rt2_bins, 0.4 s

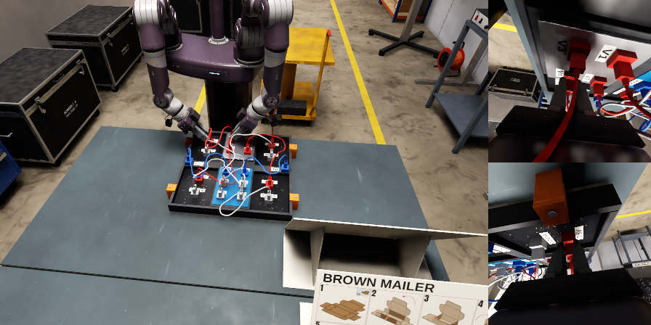R 322 100 69, -16 63 -76, -97 -25 -1, 17. L 298 215 91, 15 -56 -82, 97 24 1, 17. Base. Camera 1169 572 837, -68 -25 -69, -35 94 0

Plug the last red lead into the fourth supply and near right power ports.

0 128 128 126 128 128 128 255 128 128 126 128 128 128 232 128 128 128
